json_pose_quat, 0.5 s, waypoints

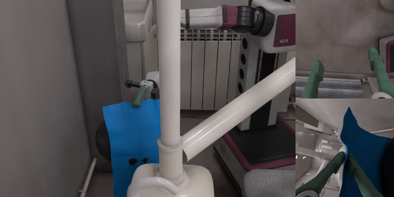R 238 -695 711, 84 -54 0, -1 -1 -100, 1. L 411 569 704, 0 0 -100, 0 -100 0, 100. Camera 1366 -892 1446, -83 18 -52, 23 97 -4
{"right": {"position": [0.238, -0.695, 0.711], "rotation": [0.335, -0.342, 0.618, -0.623], "gripper": 0.001}, "left": {"position": [0.411, 0.569, 0.704], "rotation": [0.000, 1.000, 0.000, 0.000], "gripper": 0.100}}

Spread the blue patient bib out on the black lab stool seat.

{"right": {"position": [0.152, -0.710, 0.662], "rotation": [0.295, -0.379, 0.631, -0.609]}, "left": {"position": [0.412, 0.569, 0.703]}}
